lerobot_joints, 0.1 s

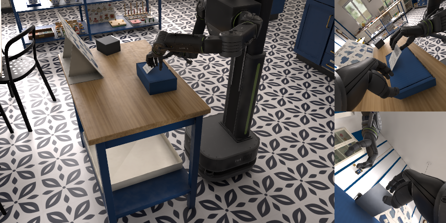R joints 7 14 -55 124 -76 -61 64, 462 -19 926, 91 -8 -41, 42 3 91, 16, tips 13 25 104, 18 53 105, 3 54 105, -10 54 102, -23 56 92. L joints 98 44 -102 92 125 -58 -43, 513 110 936, -11 -2 -99, -14 99 0, 30, tips 12 -18 105, 18 -60 105, 3 -61 105, -11 -61 102, -23 -63 91. Torso joints 652. Base. Camera 1009 1379 1651, -32 -74 -59, -92 39 0
{"right_j1.pos": 6.8, "right_j2.pos": 13.8, "right_j3.pos": -55.0, "right_j4.pos": 123.7, "right_j5.pos": -76.1, "right_j6.pos": -61.3, "right_j7.pos": 64.2, "right_grip.pos": 20, "right_thumb_x.pos": 12.8, "right_thumb_y.pos": 25.1, "right_thumb_z.pos": 104.1, "right_index_x.pos": 17.6, "right_index_y.pos": 53.3, "right_index_z.pos": 105.2, "right_middle_x.pos": 3.2, "right_middle_y.pos": 54.1, "right_middle_z.pos": 104.8, "right_ring_x.pos": -10.1, "right_ring_y.pos": 54.1, "right_ring_z.pos": 102.1, "right_little_x.pos": -23.3, "right_little_y.pos": 55.5, "right_little_z.pos": 91.8, "left_j1.pos": 98.3, "left_j2.pos": 43.9, "left_j3.pos": -101.8, "left_j4.pos": 91.9, "left_j5.pos": 125.0, "left_j6.pos": -57.9, "left_j7.pos": -42.8, "left_grip.pos": 37, "left_thumb_x.pos": 12.4, "left_thumb_y.pos": -17.8, "left_thumb_z.pos": 104.9, "left_index_x.pos": 18.0, "left_index_y.pos": -60.4, "left_index_z.pos": 105.4, "left_middle_x.pos": 3.4, "left_middle_y.pos": -60.8, "left_middle_z.pos": 105.1, "left_ring_x.pos": -10.8, "left_ring_y.pos": -61.1, "left_ring_z.pos": 101.9, "left_little_x.pos": -22.9, "left_little_y.pos": -63.0, "left_little_z.pos": 91.5, "t1.pos": 651.6, "forward.pos": 0.0, "left.pos": 0.0, "turn_left.pos": 0.0}

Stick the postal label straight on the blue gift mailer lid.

{"right_j1.pos": 5.0, "right_j2.pos": 15.8, "right_j3.pos": -57.5, "right_j4.pos": 120.3, "right_j5.pos": -83.8, "right_j6.pos": -61.9, "right_j7.pos": 72.5, "right_grip.pos": 20, "right_thumb_x.pos": 11.9, "right_thumb_y.pos": 24.4, "right_thumb_z.pos": 104.0, "right_index_x.pos": 17.6, "right_index_y.pos": 53.3, "right_index_z.pos": 105.2, "right_middle_x.pos": 3.2, "right_middle_y.pos": 54.2, "right_middle_z.pos": 104.8, "right_ring_x.pos": -10.1, "right_ring_y.pos": 53.4, "right_ring_z.pos": 102.3, "right_little_x.pos": -23.5, "right_little_y.pos": 55.4, "right_little_z.pos": 91.8, "left_j1.pos": 98.2, "left_j2.pos": 43.9, "left_j3.pos": -101.8, "left_j4.pos": 91.9, "left_j5.pos": 125.0, "left_j6.pos": -57.9, "left_j7.pos": -42.8, "left_grip.pos": 38, "left_thumb_x.pos": 11.8, "left_thumb_y.pos": -17.4, "left_thumb_z.pos": 104.1, "left_index_x.pos": 18.1, "left_index_y.pos": -60.4, "left_index_z.pos": 105.4, "left_middle_x.pos": 3.4, "left_middle_y.pos": -60.3, "left_middle_z.pos": 105.2, "left_ring_x.pos": -11.0, "left_ring_y.pos": -61.2, "left_ring_z.pos": 101.9, "left_little_x.pos": -22.9, "left_little_y.pos": -63.0, "left_little_z.pos": 91.5, "t1.pos": 651.6, "forward.pos": 0.0, "left.pos": 0.1, "turn_left.pos": 0.0}
